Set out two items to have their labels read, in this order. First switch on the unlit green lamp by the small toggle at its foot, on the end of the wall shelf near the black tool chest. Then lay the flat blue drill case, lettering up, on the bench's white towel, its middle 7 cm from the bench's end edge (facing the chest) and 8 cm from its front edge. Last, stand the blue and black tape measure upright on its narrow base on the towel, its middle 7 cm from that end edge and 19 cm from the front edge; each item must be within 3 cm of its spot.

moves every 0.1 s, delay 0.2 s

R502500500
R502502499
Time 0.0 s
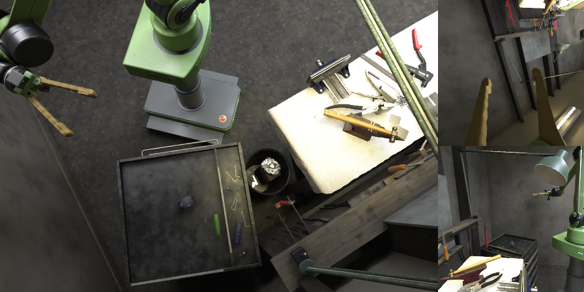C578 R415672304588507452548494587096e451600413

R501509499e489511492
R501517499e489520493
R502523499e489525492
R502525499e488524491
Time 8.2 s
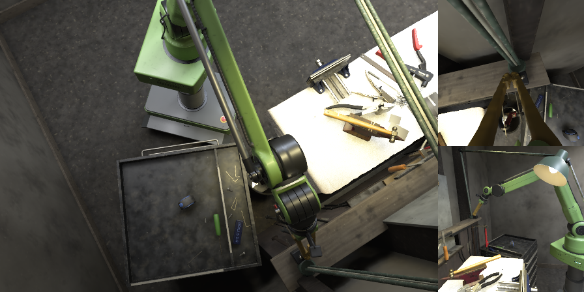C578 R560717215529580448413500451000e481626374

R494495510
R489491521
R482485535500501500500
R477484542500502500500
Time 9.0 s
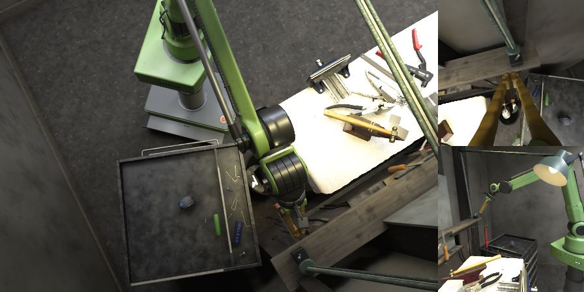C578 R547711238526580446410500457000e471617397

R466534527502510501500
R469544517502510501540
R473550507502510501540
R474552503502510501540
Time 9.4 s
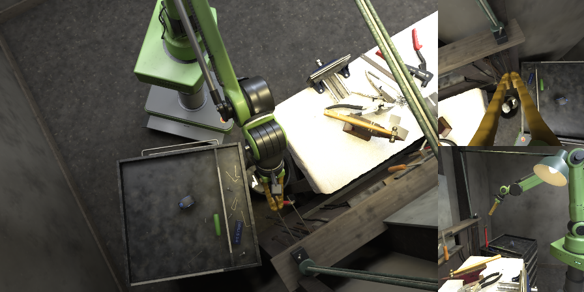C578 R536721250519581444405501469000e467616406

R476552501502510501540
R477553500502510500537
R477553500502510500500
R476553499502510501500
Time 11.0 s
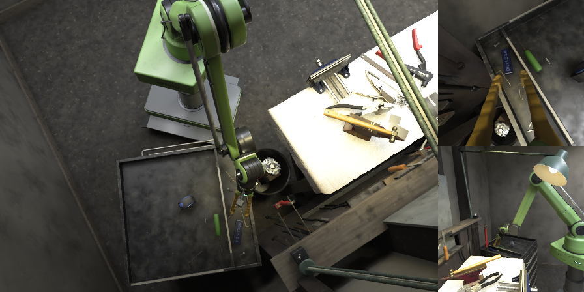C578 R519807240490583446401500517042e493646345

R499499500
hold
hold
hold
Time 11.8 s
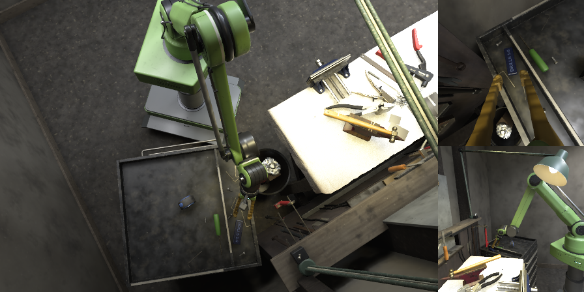C578 R520810237491584446401500517042e494650341

R497516490
R498514490
R497512491
R497513491
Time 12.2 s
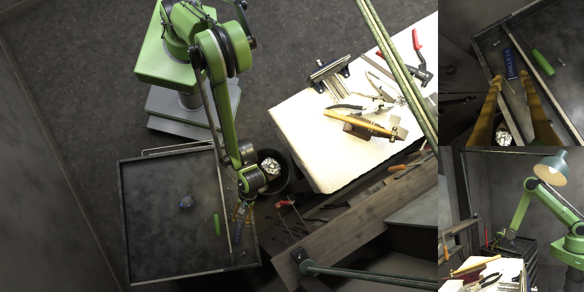C578 R519818232490583445402500518042e496656335

R497513492
R498511493
R498506496
hold
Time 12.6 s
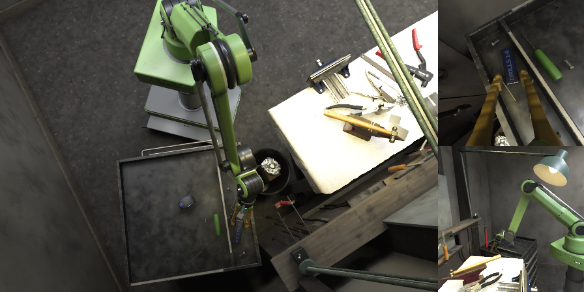C578 R518824228490583445402500518042e496661331

R499499500
R499499500501500500460
hold
R499499500
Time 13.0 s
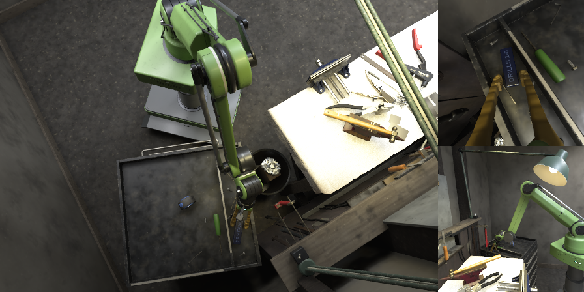C578 R518825228490583445402500518042e496662330

hold
hold
hold
hold
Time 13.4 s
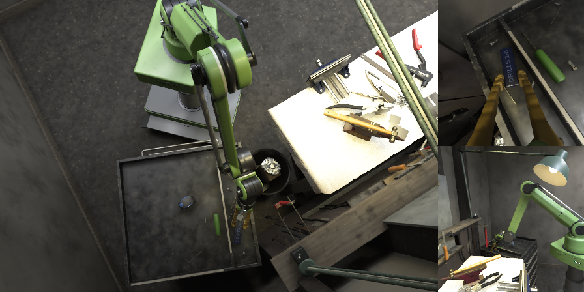C578 R518825228490584446402500518031e496662330

hold
hold
hold
R500500500
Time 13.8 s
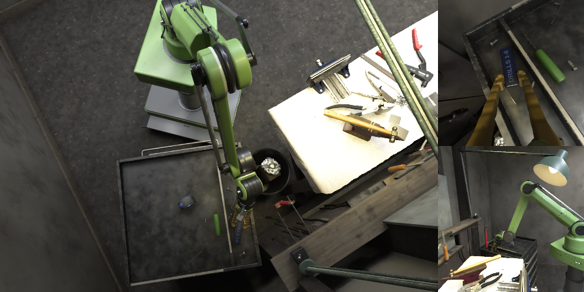C578 R518825228490584446402500518031e496662330

hold
hold
hold
R499490500
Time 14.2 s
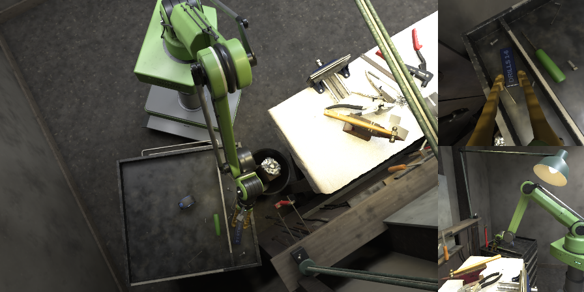C578 R518825228490584446402500518031e496662330

R499477500
R499462502
R500453505499499499500
R503451515499497499500
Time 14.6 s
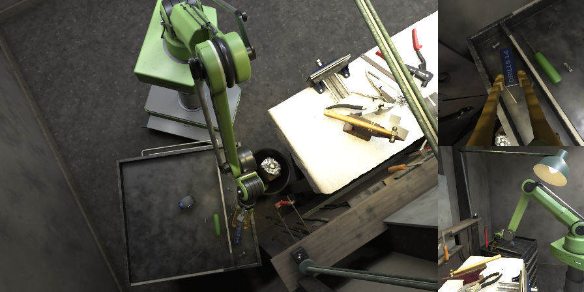C578 R518816228490584447402500518031e494655335

R506453525499495500500
R509460534499493500500
R510467541499492500500
R511475546499491500500
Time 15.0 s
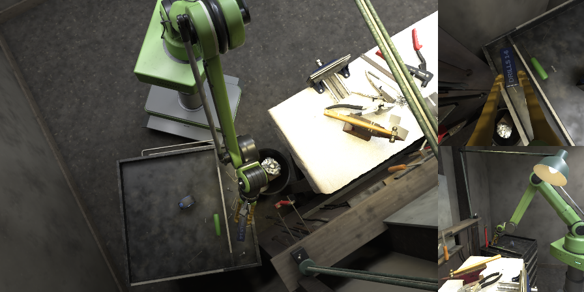C578 R522796240495584445401500510031e490640351

R513481549500491500500
R515485550500491500500
R516486551500491500500
R517487551501491499500
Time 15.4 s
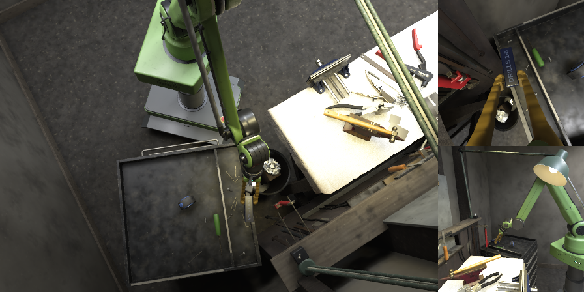C578 R528788261501583444400500497031e487630367

R518487549501491499500
R519487549500491500500
R520487549500491500500
R521486549501491499500
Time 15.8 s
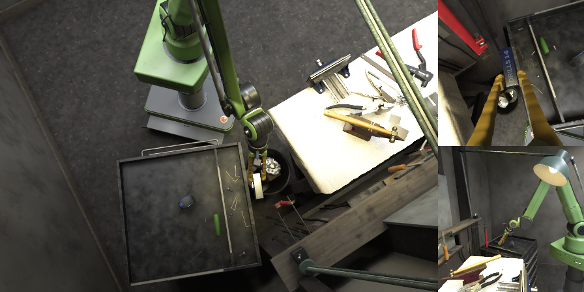C578 R536783279508583445401500486031e485624382

R522486548501491499500
R523487548500490499500
R524487547500490499500
R525487547501491499500
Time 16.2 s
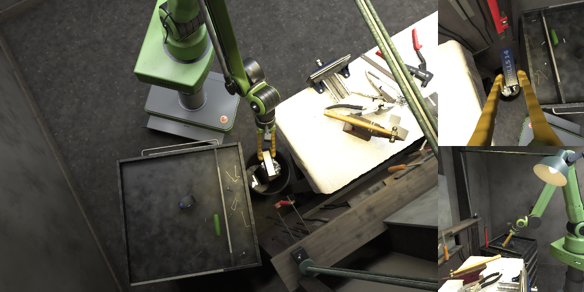C578 R545778300515583446404500473031e481619396

R525487547501491500500
R525487547500490499500
R525488548500490499500
R526492548501492499500
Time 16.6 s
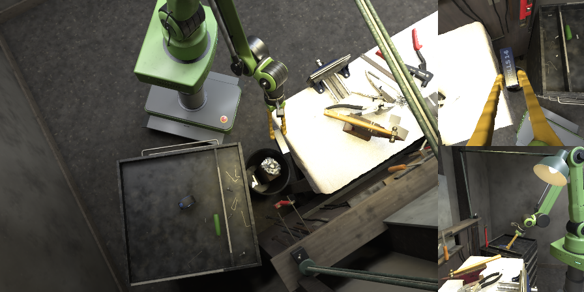C578 R558773323523583449409499459031e475616408

R527497547501494499500
R524508543501495499500
R519518537
R513523522
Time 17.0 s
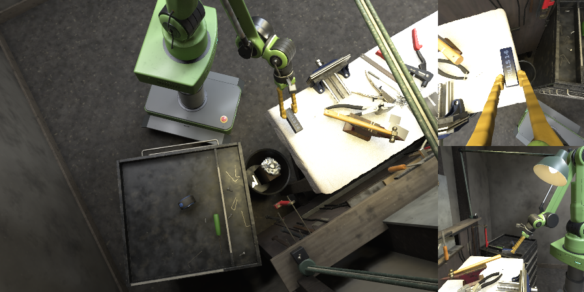C578 R567773340526583451412499452031e474616413

R506521510
R501513502
hold
hold
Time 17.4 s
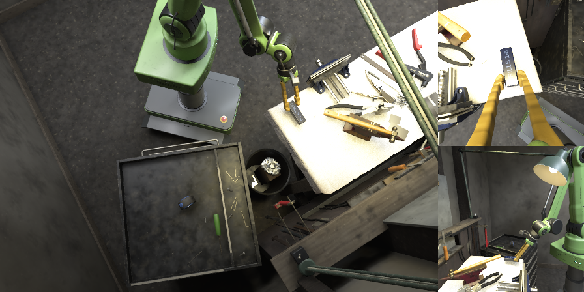C578 R571782346527583452413500451031e486618409

hold
hold
hold
hold
R500498500
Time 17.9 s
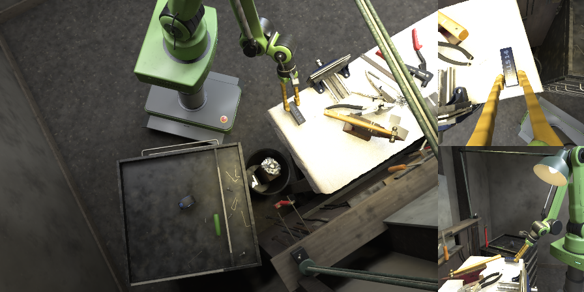C578 R571782346527583452413500451031e486618409

hold
R499498500
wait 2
R499505500
R499511500
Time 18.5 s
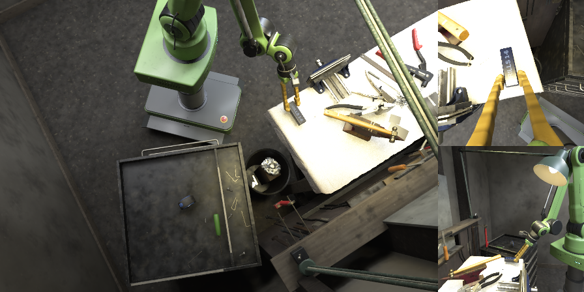C578 R571782345527583452413500451031e486618409

R500512500
R499508500500500500529
hold
hold
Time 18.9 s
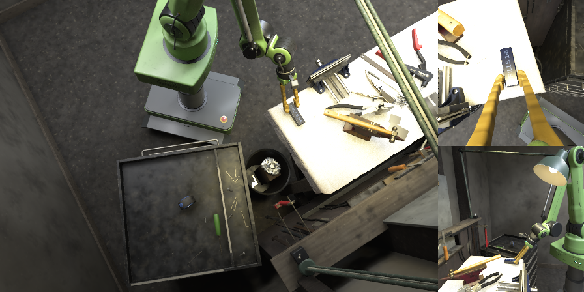C578 R571786345527583452413500451031e493620405

hold
hold
hold
hold
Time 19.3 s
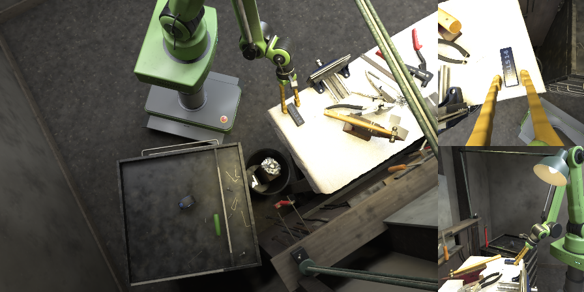C578 R571786345527583452413500451054e493620405

hold
hold
hold
R496490506
R491480510
